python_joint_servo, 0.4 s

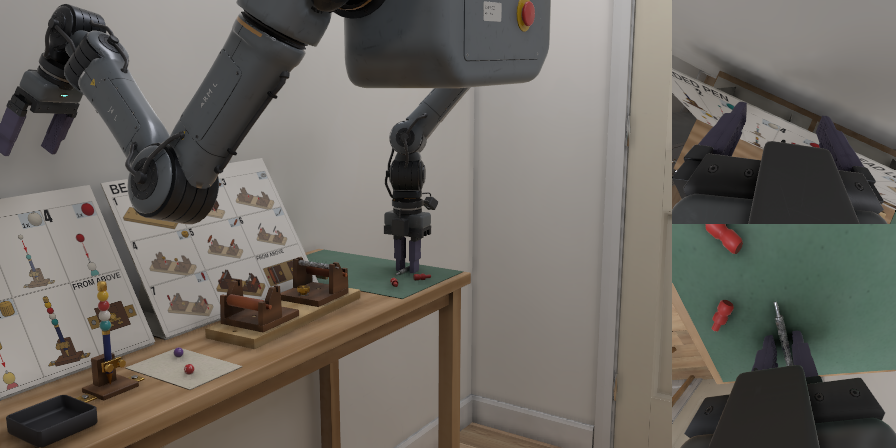R joints 70 65 -120 90 -41 -8 18, 363 -455 13, 1 0 -100, 100 10 1, 24. L joints 29 13 -11 104 6 -104 16, 614 291 344, 48 21 -85, 26 -96 -8, 94. Torso joints 625. Base. Camera -584 1007 464, 61 -77 -20, -79 -61 -2
right.servo_j([1.214, 1.130, -2.087, 1.565, -0.723, -0.147, 0.312])
right.gripper.move(0.024)
left.servo_j([0.510, 0.234, -0.186, 1.822, 0.099, -1.815, 0.281])
left.gripper.move(0.094)
torso.move(0.625)
base.move(0.000, 0.000, 0.000)

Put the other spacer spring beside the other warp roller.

right.servo_j([1.214, 1.127, -2.086, 1.563, -0.724, -0.146, 0.314])
right.gripper.move(0.000)
